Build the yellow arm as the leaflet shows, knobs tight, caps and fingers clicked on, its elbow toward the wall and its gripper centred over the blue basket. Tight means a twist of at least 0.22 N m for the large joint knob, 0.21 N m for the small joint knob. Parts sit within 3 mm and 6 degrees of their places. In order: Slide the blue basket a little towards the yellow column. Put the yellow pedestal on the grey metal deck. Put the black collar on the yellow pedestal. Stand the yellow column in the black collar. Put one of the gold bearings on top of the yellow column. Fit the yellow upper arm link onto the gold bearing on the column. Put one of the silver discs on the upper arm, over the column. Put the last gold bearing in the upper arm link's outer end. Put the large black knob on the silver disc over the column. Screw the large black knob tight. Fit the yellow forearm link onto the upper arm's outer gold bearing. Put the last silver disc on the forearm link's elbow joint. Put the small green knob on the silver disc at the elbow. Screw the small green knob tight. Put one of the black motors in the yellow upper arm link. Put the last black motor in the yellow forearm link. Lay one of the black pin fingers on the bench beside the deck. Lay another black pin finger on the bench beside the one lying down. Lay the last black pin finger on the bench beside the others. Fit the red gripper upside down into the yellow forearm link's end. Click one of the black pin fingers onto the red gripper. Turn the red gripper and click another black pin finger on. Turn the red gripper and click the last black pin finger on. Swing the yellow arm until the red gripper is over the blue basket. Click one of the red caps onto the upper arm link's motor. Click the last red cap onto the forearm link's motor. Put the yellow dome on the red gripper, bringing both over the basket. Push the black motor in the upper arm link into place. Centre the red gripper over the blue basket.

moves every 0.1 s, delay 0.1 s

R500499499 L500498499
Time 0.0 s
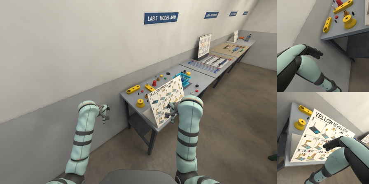C541 R547614329500600500503500600081t513490603i518589604m503590605e550626260 L449631338500600500497500400081t513510603i518411604m503410605e436629257 E502540

Re512501502
R500498499e530501505
R501498499e542500507 L501499499
Re547496509
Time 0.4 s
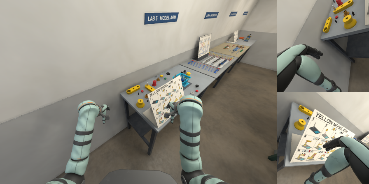C541 R547614329501600500503500600081t513490603i518589604m503590605e556626261 L449631338500600500497500400081t513510603i518411604m503410605e437629257 E502540

Re550492510
Re553486511
Re555479513
Re554473514
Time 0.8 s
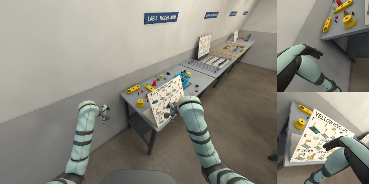C541 R547614329501600500503500600081t513490603i518589604m503590605e578623265 L449631338500600500497500400081t513510603i518411604m503410605e436629257 E502540

Re542475511
hold
hold
hold
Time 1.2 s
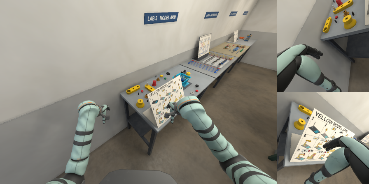C541 R547614329501600500503500600081t513490603i518589604m503590605e594614269 L449631338500600500497500400081t513510603i518411604m503410605e436629256 E502540

R498485500500497500500
R496471501500494500500e505483521
R495461502500490500500e519463530
R495453503500487500500e528448533
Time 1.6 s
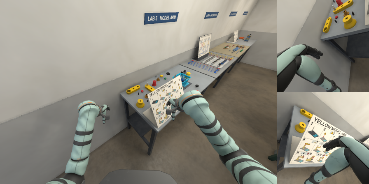C541 R546606329500600500497500600081t513490603i518589604m503590605e595610274 L449631338500600500497500400081t513510603i518411604m503410605e436629257 E502540

R495450503500485500500e521449529
R495452502500486501500e510459523
R495460501500490501500e503469518
R496471500500494500500e501477513
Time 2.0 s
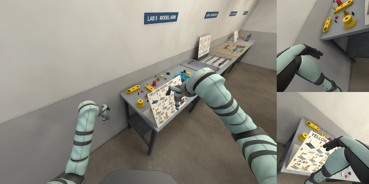C541 R544586331500600500477500597081t513490603i518589604m503590605e603589286 L449631338500600500497500400081t513510603i518411604m503410605e436629256 E502540

R497484500
hold
hold
hold
hold
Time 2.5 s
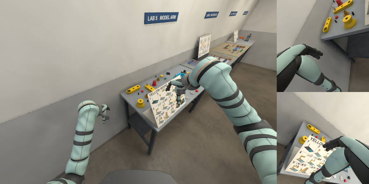C541 R543580331501600500473500596081t513490603i518589604m503590605e604582290 L449630338500600500497500400081t513510603i518411604m503410605e436629256 E502540

hold
R499498498
R499497497
hold
R500499499
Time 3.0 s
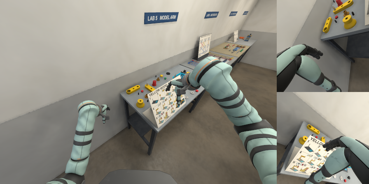C541 R543580331501600500473500596081t513490603i518589604m503590605e604582290 L449630338500600500497500400081t513510603i518411604m503410605e436629256 E502540

hold
hold
B500497503
B500492508
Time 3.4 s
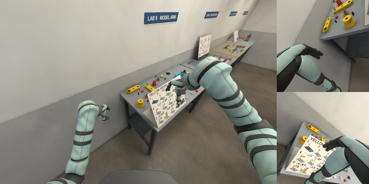C541 R543580331501600500473500596081t513490603i518589604m503590605e604582290 L449630338500600500497500400081t513510603i518411604m503410605e436629257 E502540

B501486513
B501480518
B501474523
B501468528
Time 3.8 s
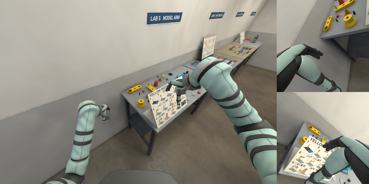C541 R544580331501600500473500596081t513490603i518589604m503590605e605582289 L450631338500600500497500400081t513510603i518411604m503410605e436629257 E502540

B502463533
B503458538
B503454542
B503449546
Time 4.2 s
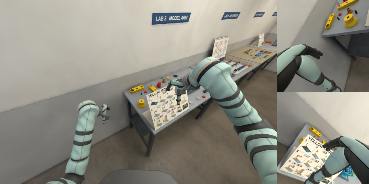C541 R543580331501600500473500596081t513490603i518589604m503590605e603582289 L449631338500600500497500400081t513510603i518411604m503410605e435629258 E502540

B504445549
B504442553
B504438556
B505435558
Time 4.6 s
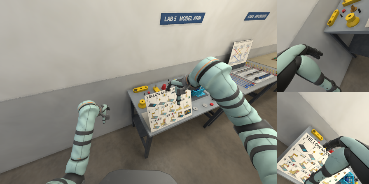C541 R543580331501600500473500596081t513490603i518589604m503590605e602582288 L449630338500600500497500400081t513510603i518411604m503410605e434629259 E502540

B505433560
B506431562
B506430564
B506429565
